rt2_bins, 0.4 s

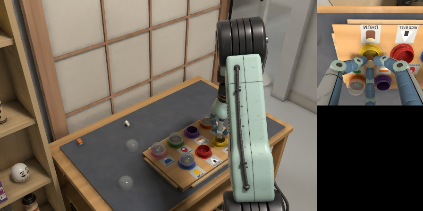R -383 -362 81, 0 0 -100, 87 -50 0, 16, tips 0 -15 146, 13 8 147, -15 9 147. Base. Camera 386 196 861, -52 -62 -58, -76 64 0

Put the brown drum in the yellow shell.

0 128 128 123 128 128 128 254 128 128 128 128 128 128 128 128 128 128 128 128
